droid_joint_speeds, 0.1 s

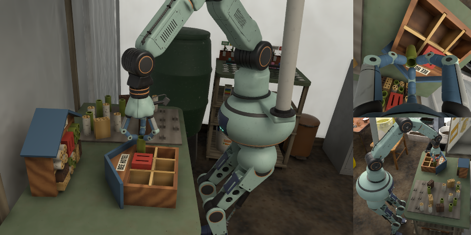R joints -35 38 91 -4 48 -45, 423 319 129, -5 0 -100, 12 99 -1, 23, tips 0 -21 133, 16 8 133, -17 9 132. Torso joints 286. Base. Camera 407 1110 581, -11 -90 -43, -99 9 7

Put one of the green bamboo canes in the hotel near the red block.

[0.02, 0.22, -0.07, 0.00, -0.14, -0.01, 0.94, 0.000, 0.000, 0.000, 0.000, 0.000, 0.000, 0.000, 0.000, 0.000, 0.000, 0.000, 0.000, 0.00]
